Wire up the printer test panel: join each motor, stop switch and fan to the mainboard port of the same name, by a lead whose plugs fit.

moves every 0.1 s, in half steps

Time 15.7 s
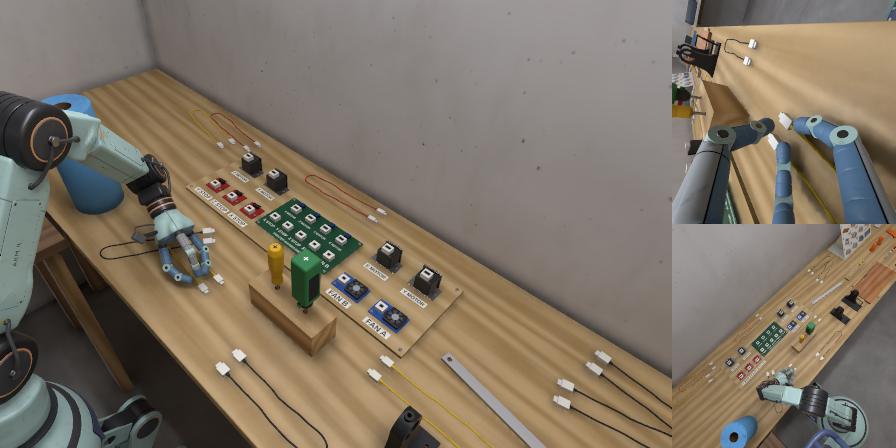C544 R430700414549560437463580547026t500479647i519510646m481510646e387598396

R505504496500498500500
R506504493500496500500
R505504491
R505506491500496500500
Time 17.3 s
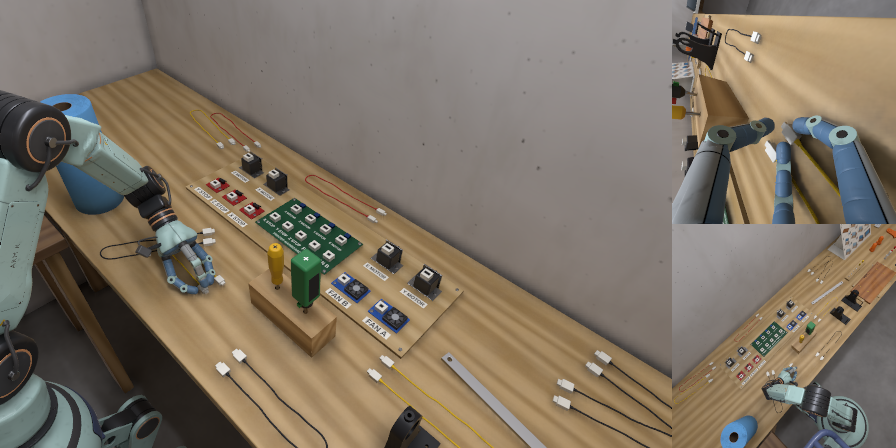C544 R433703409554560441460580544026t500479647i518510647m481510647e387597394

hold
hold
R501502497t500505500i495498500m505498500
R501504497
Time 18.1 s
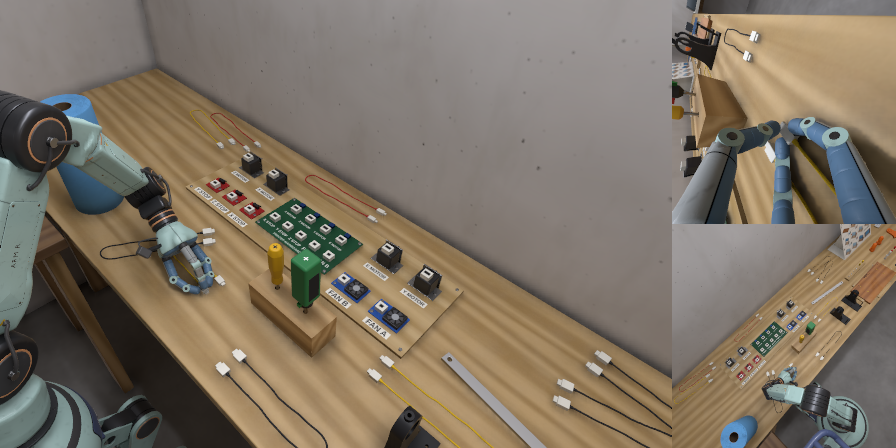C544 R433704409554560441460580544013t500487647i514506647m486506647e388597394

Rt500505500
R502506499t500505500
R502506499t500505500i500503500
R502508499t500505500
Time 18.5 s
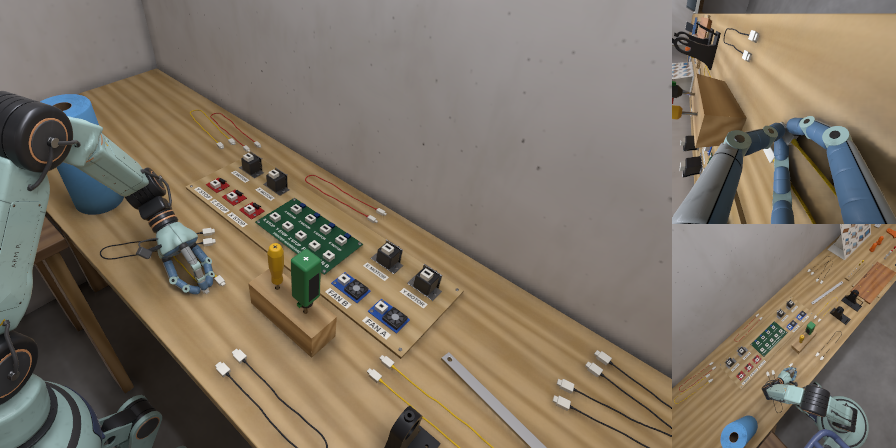C544 R433704409554560441460580544008t500493647i514504646m486504646e388598395

Rt500503498i493500498m506500498
R502508499t500508494i485496493m514496493
Rt500514490i478492488m521492488
Rt500515490i478493487m521493487
R500506500i479493488m521493488
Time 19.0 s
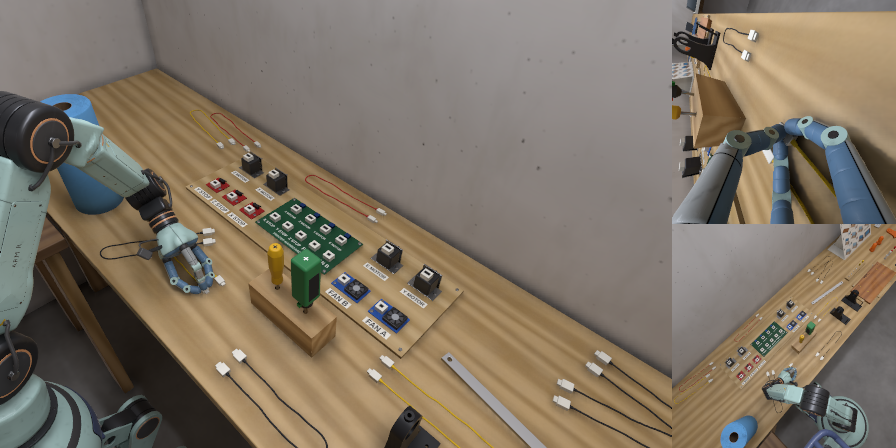C544 R433705409554560441460580544005t500495645i513502645m487502645e388598395

Rt500513492
hold
Ri479494488
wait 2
R500500500
R500492500
R500486500
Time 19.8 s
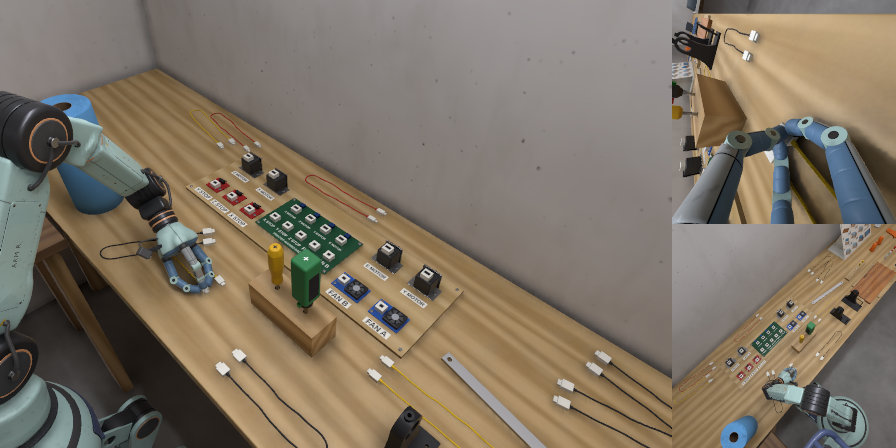C544 R433704409554560441460580544003t500497644i512503645m487503645e388598395

R500480500
R500486500t500510494i478492487m522493487
hold
hold
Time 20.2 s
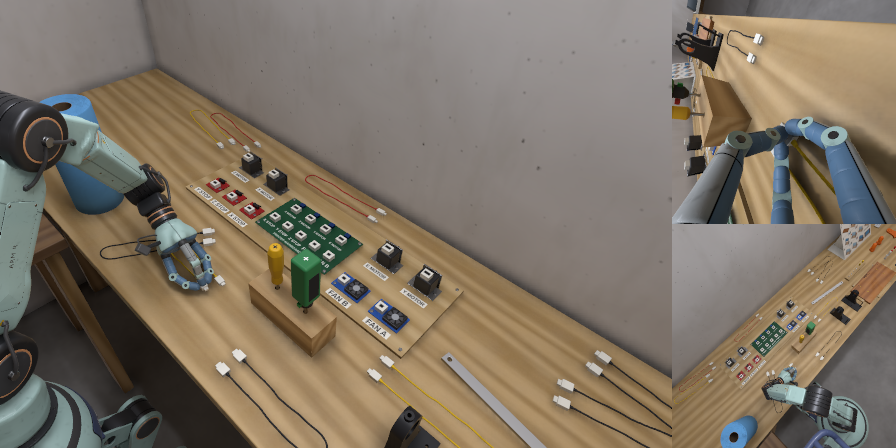C544 R433701409554560441460580544003t500497644i513503645m487503645e387596393

R500482500505502497500
R499464503512504497500
R499456507522506494500
R498456514530510493500
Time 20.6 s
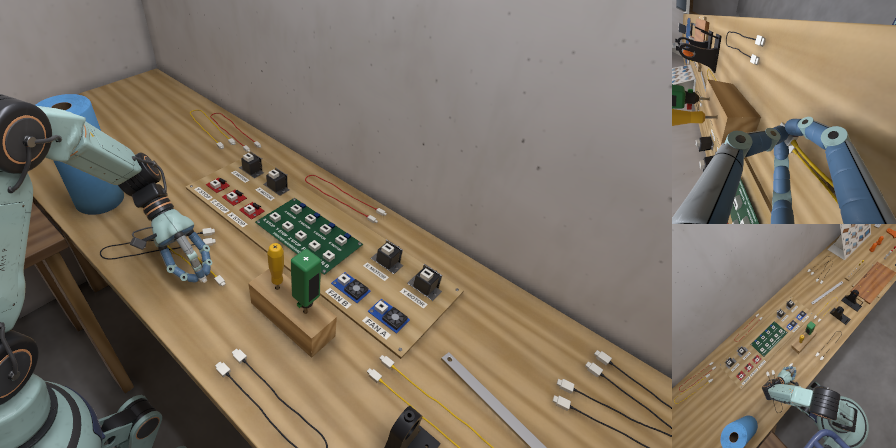C544 R433694411554565446464575555003t500497644i513503645m487503645e385592387

R499458521535512490500
R498460525535512490500t500509495i477493486
R497460528536514492500
R496460530537514494500
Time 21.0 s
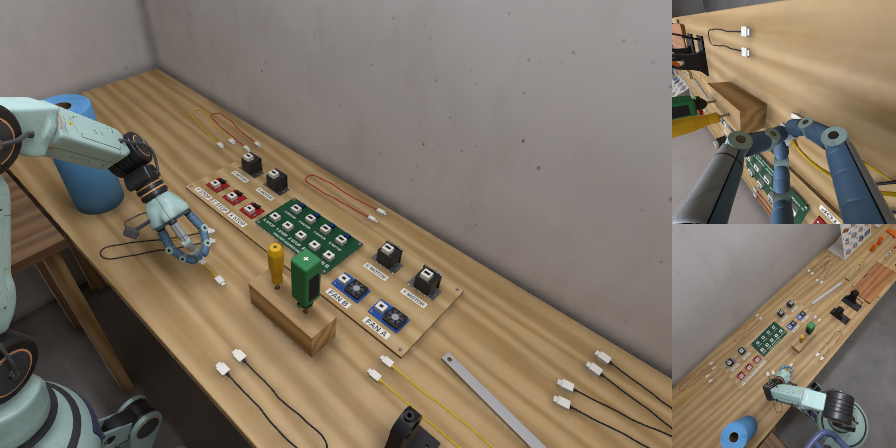C544 R433686417553574460475559577003t500497644i512503645m487503645e382587376

R497460532537512494500
R496462535535512495500
R496464539536514497500
R494468545536514497500t500508495m523493486
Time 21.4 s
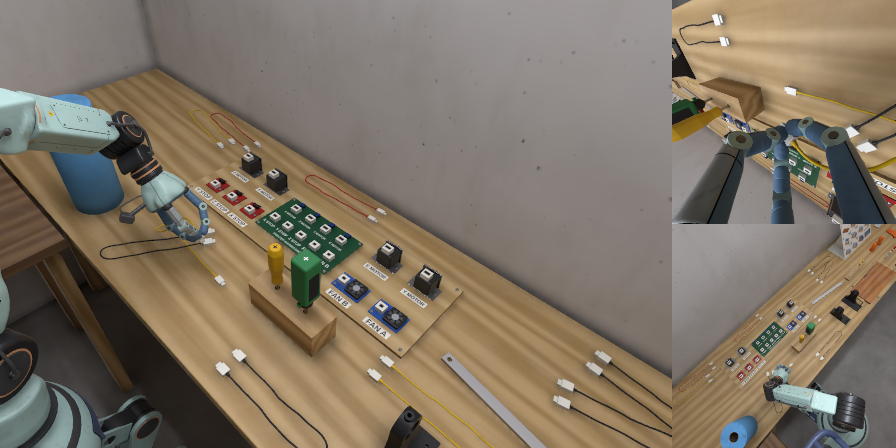C544 R432678425553581476485537592003t500497644i512503645m487503645e380584368

R495474551536514497500
R495480555535514499500
R494486562534516502500
R493492570535518504500
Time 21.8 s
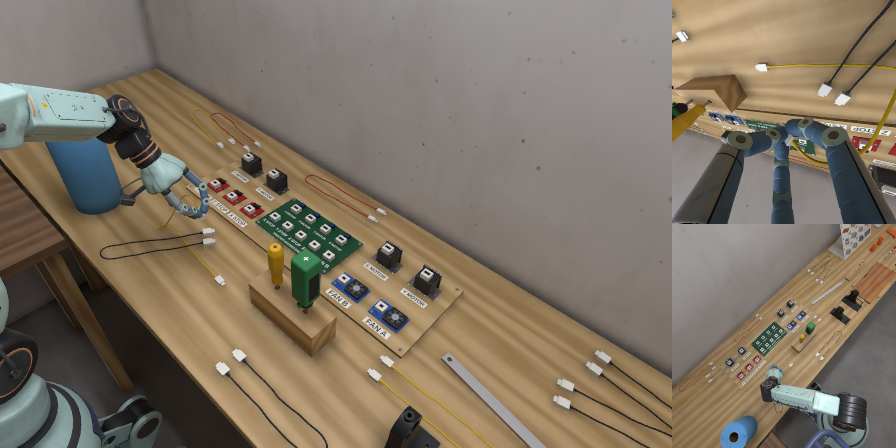C544 R430674439551586491497512599003t500497644i512503645m487504645e379583367

R493498571536518506500
R493500571534518506500
R492500572534520506500
R491500575534520506500t500507496i476493485m524493486
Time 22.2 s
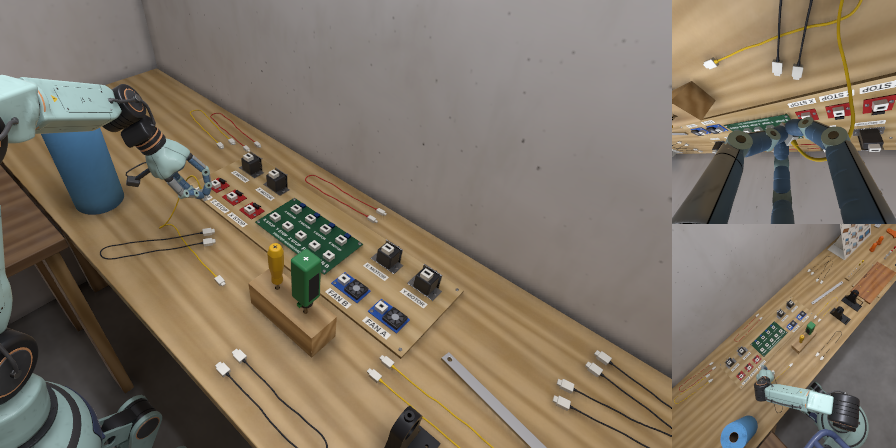C544 R428674455547588506512487598003t500497644i512503645m487504645e380585372

R492500574533520509500
R494500573531520510500
R494502573531520510500
R492504574532520512500
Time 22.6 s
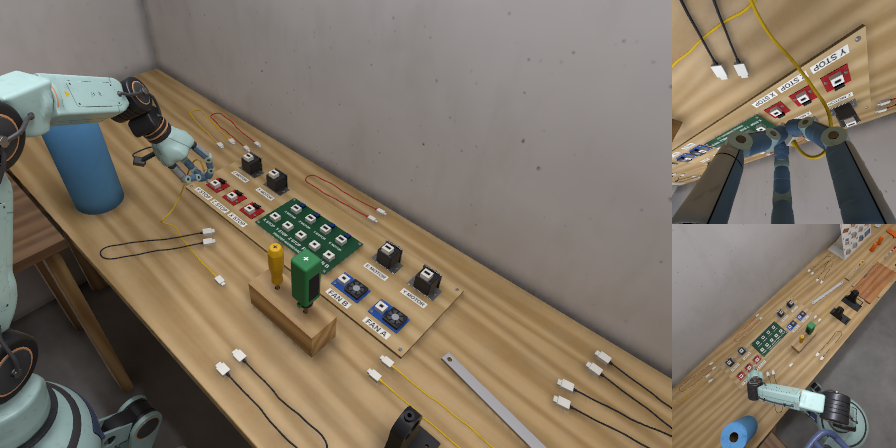C544 R426674471542589519528467590003t500497644i512503645m487504645e381587379

R492508574531520514500
R493514576529520515500
R493524576527522516500
R493534571527524516500t500512492i479492487m521492487
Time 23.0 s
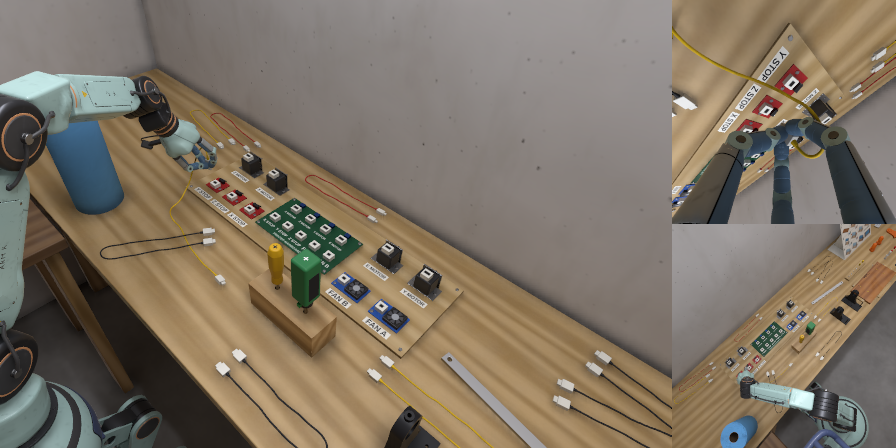C544 R424678488536588531547454575003t500497644i512503645m487504645e383592388

R493550561523524516500
R495566546517522517500
R497566528510512511500
R501552511
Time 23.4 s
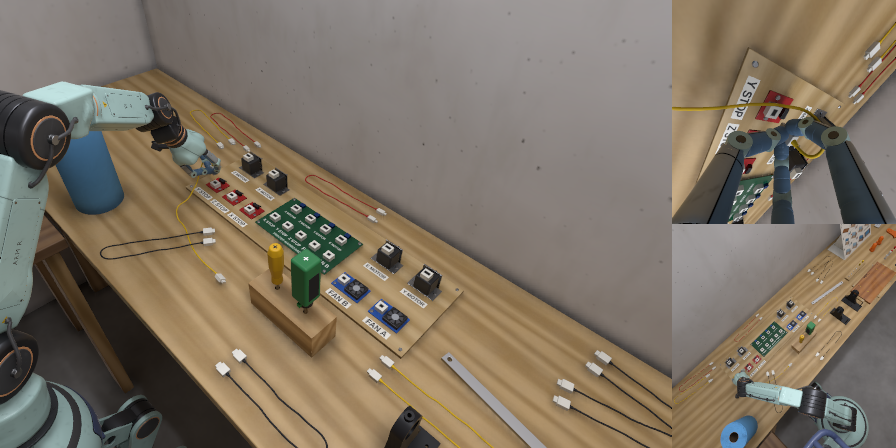C544 R423691497532588535561452564003t500498643i513503645m487504645e386599397

R500530500
R499512498500500500500
R500502500
R500502500
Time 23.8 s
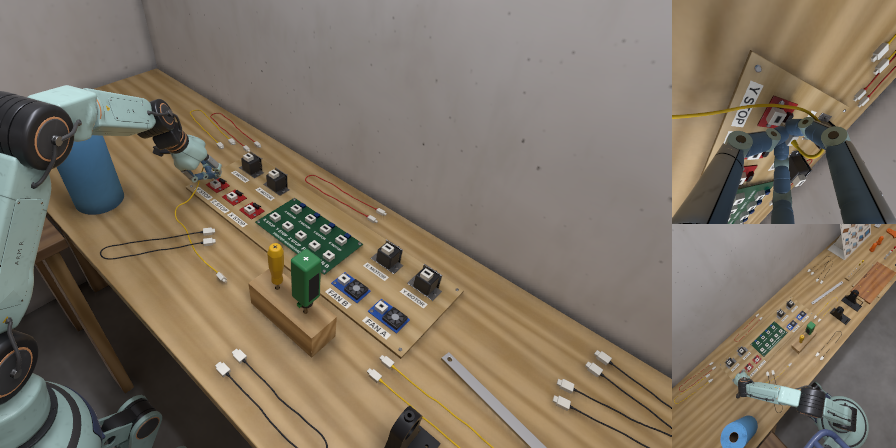C544 R423694497532588536561452563003t500498643i513503645m487504645e386600399

hold
hold
hold
hold
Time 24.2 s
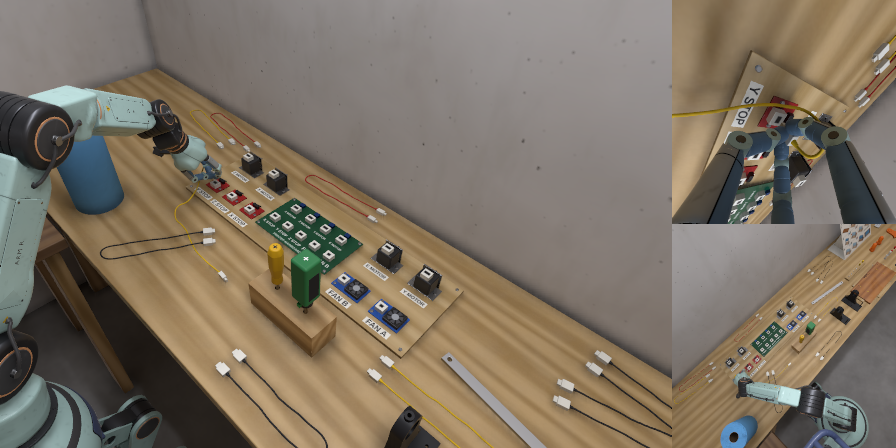C544 R423694497532588536561452563003t500498643i513503645m487504645e386600399

hold
hold
hold
hold
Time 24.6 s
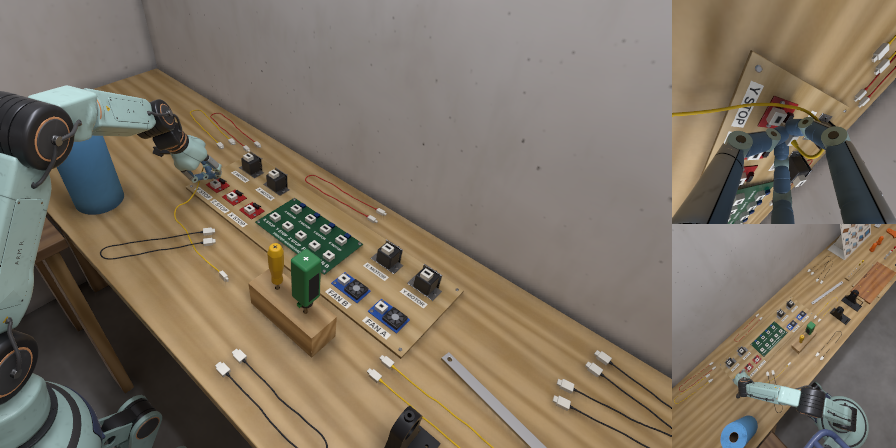C544 R423694497532588536561452563003t500498643i513503645m487504645e386600399

hold
hold
hold
hold
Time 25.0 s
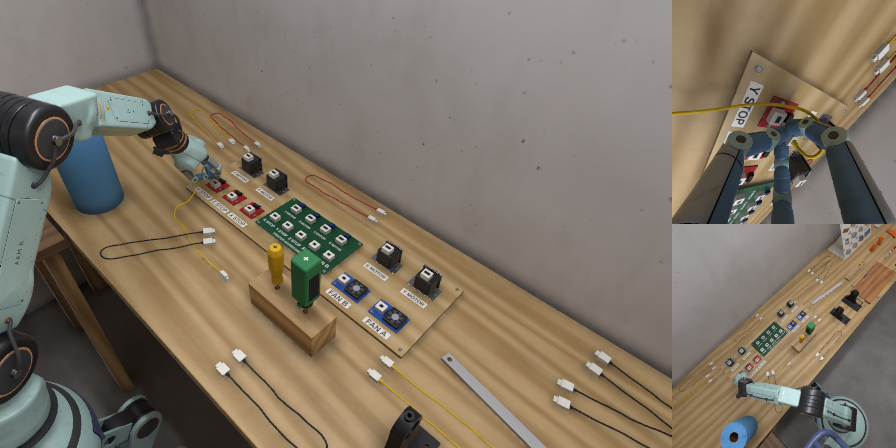C544 R423694497532588536561452563003t500498643i513503645m487504645e386600399

hold
hold
hold
hold
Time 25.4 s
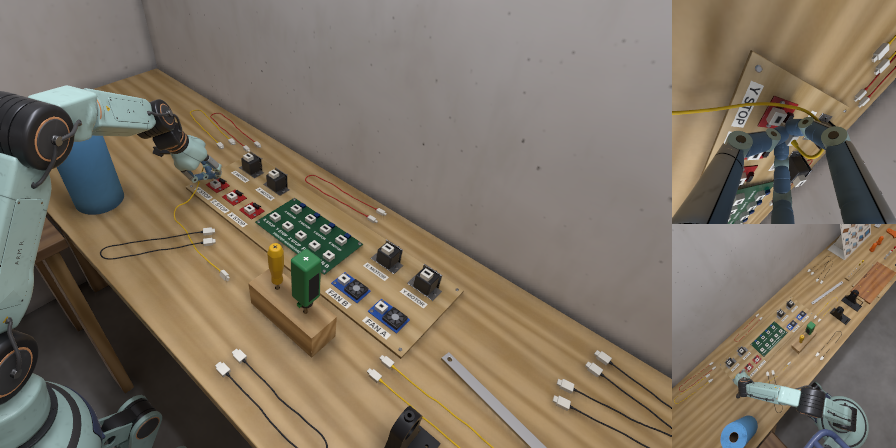C544 R423694497532588536561452563003t500498643i513503645m487504645e386600399

hold
hold
hold
hold
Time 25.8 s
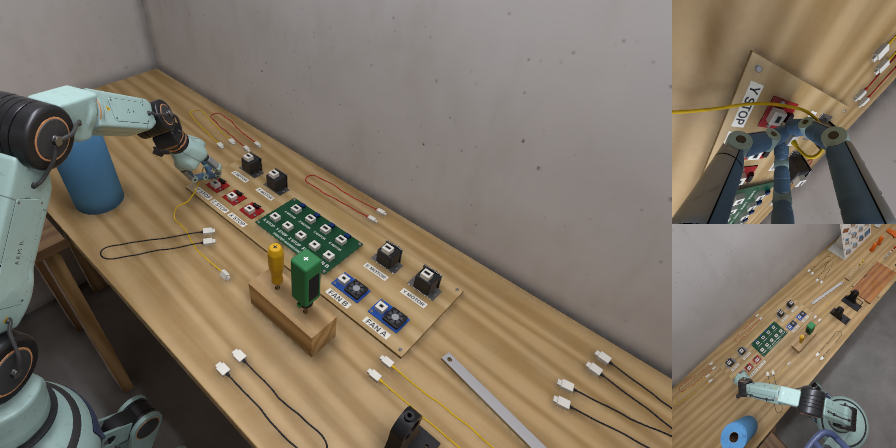C544 R423694497532588536561452563003t500498643i513503645m487504645e386600399

hold
hold
hold
hold
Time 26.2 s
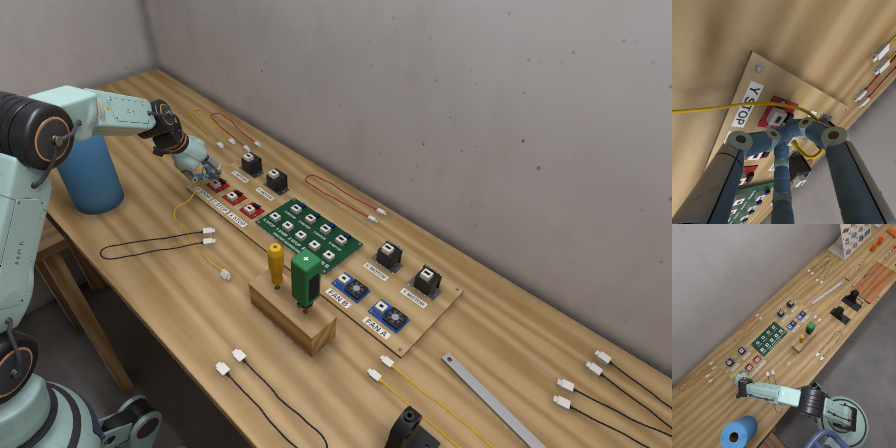C544 R423694497532588536561452563003t500498643i513503645m487504645e386600399

hold
hold
hold
hold
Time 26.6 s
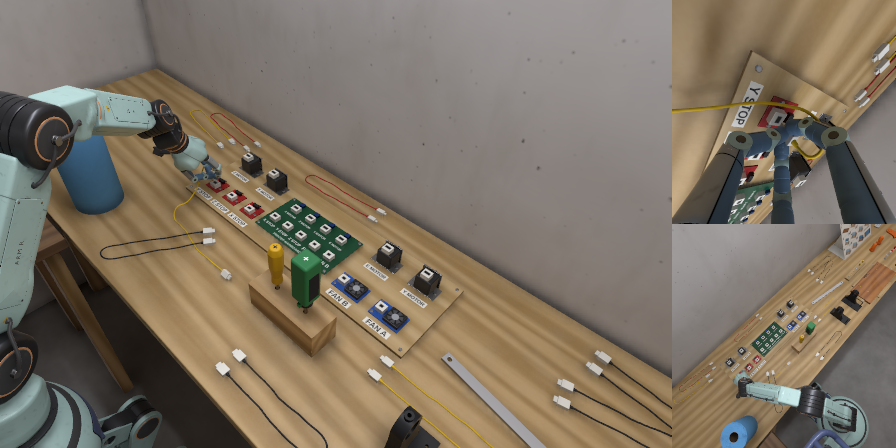C544 R423694497532588536561452563003t500498643i513503645m487504645e386600399

R500504500501500502500
R500508500
R502510499503502501500
R500510500503502501500
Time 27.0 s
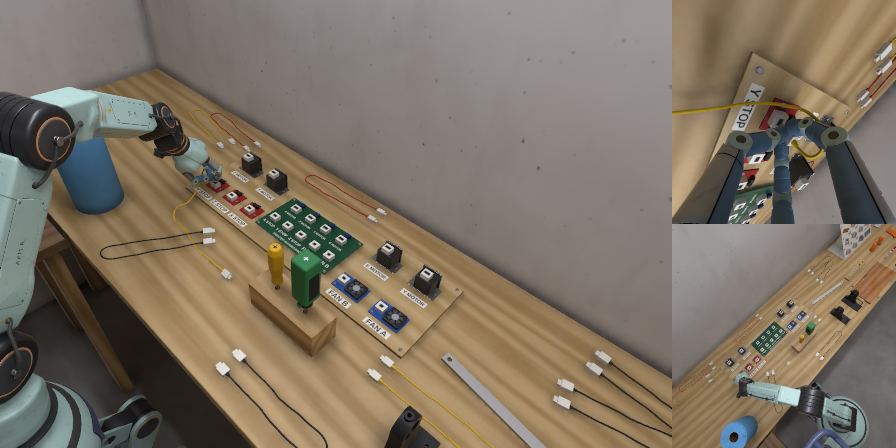C544 R424696497531588536562452562003t500498643i513503645m487504645e386600399

R500508500501500502500
hold
R500504500
R500504500
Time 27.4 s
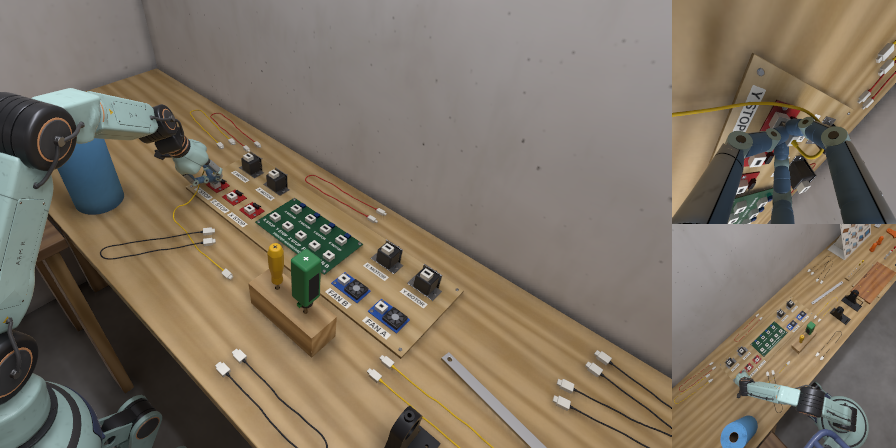C544 R423697497531588537562452562003t500498643i513503645m487504645e387600399

R500506500
hold
hold
R501504502
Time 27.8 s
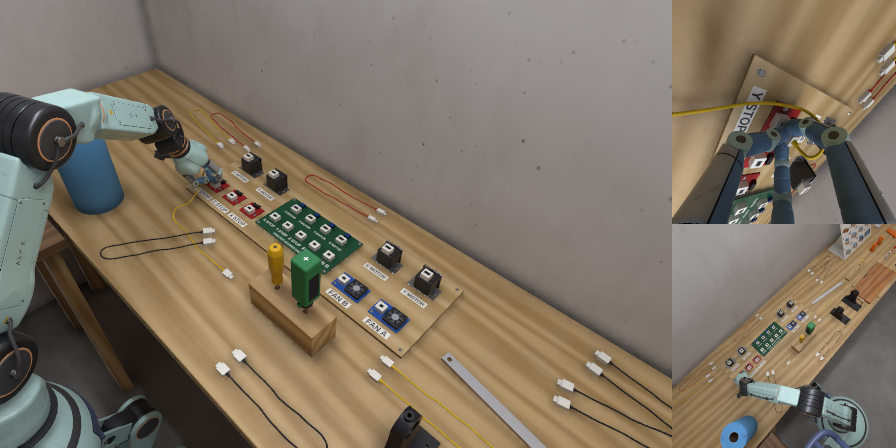C544 R423697497531588537562452562003t500498643i513503645m487504645e387600399

hold
hold
hold
hold
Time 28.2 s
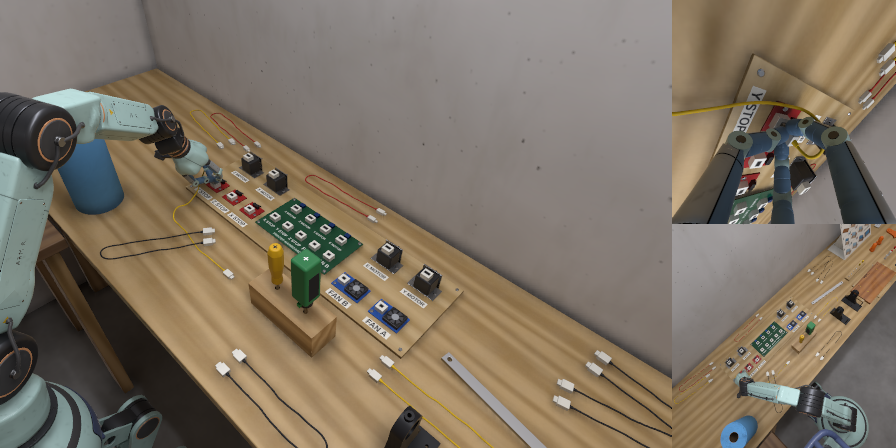C544 R423697497531588537562452562003t500498643i513503645m487504645e387601399

hold
hold
R500506500
R500508500
R500508500
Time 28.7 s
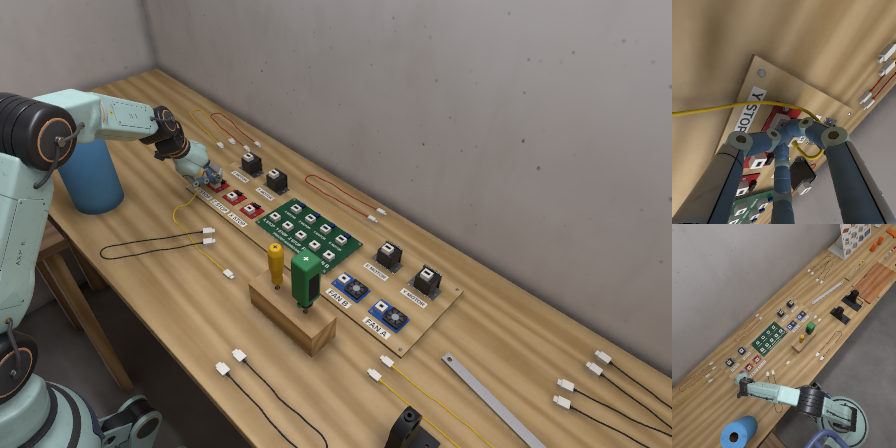C544 R423698497531588537562452562003t500498643i513504645m487504645e387601399

R501510502
R501512502
R501512502
hold
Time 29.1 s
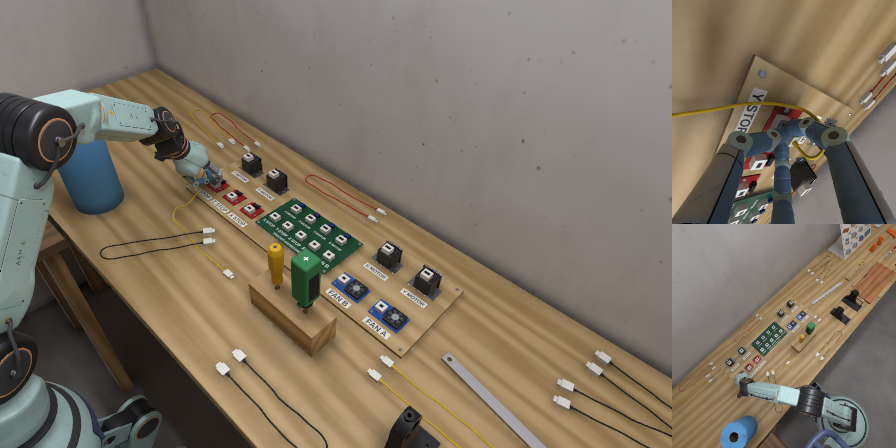C544 R423698497531588537562452562002t500498643i513504645m487504645e387601400

hold
R500510500500500500500
R500512500506500495500
R499514498507500492500
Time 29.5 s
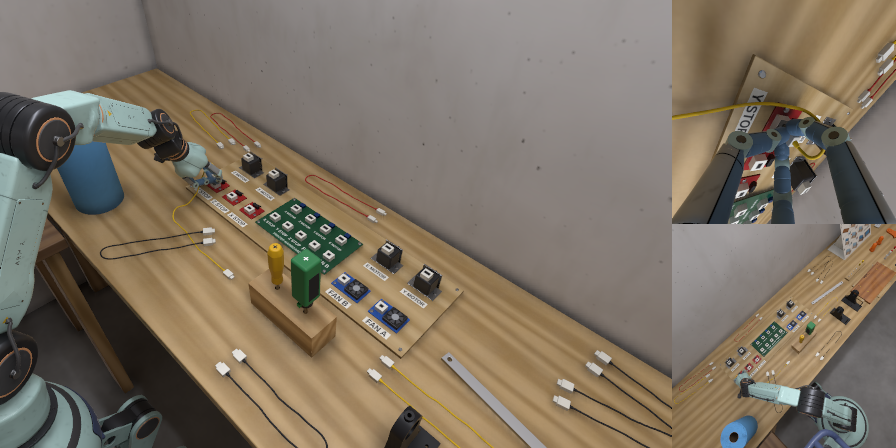C544 R423699497533586540560448561002t500498643i513504645m487504645e386600399

R503510501496500502500
R504506505486500513500
R503510503495500504500
R499514498509500491500
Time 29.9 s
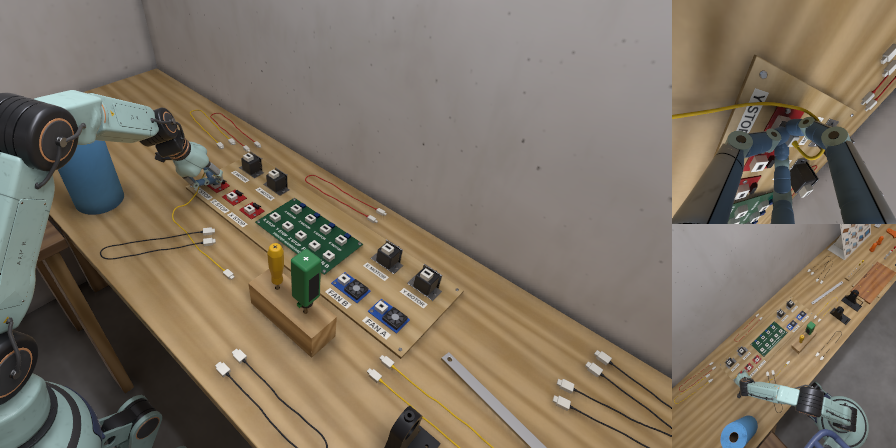C544 R423699497532587538561451562002t500498643i513504645m487504645e387601400

R501510502501500497500
R504508505488500512500
R503510503497500503500
R500514500512500488500
